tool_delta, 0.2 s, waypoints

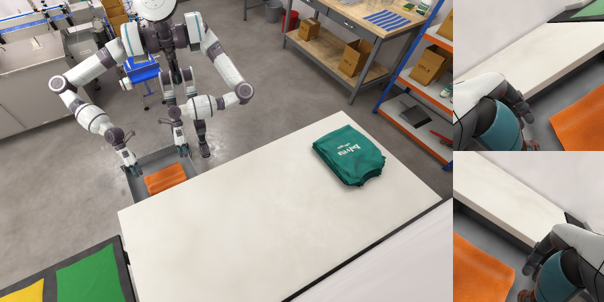R -600 1260 784, 11 98 -14, 47 -18 -86, 24, tips 21 36 153, 30 80 154, 6 80 155. L -342 1241 902, -2 99 -15, -37 13 92, 29, tips 21 -33 153, 30 -83 155, 6 -83 154. Base. Camera 2094, -4 81 59, 100 5 0

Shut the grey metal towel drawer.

R498476490495500499492t500503500i500495500m500494500 L495503493502500501518t500511500i500489500m500489500 B500500500
